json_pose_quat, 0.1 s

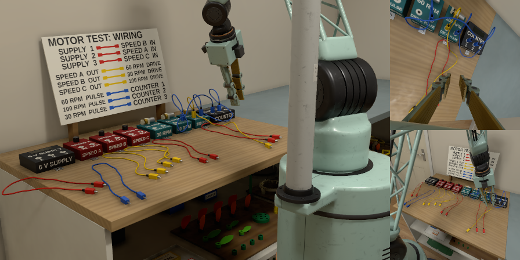R 589 -304 131, 6 -38 -92, 21 -90 38, 30. Camera -522 988 489, 69 -67 -27, -70 -71 -2
{"arm": {"position": [0.589, -0.304, 0.131], "rotation": [0.195, 0.974, 0.112, 0.010], "gripper": 0.030}}

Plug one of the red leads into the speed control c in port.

{"arm": {"position": [0.559, -0.293, 0.120], "rotation": [0.198, 0.968, 0.133, -0.080]}}
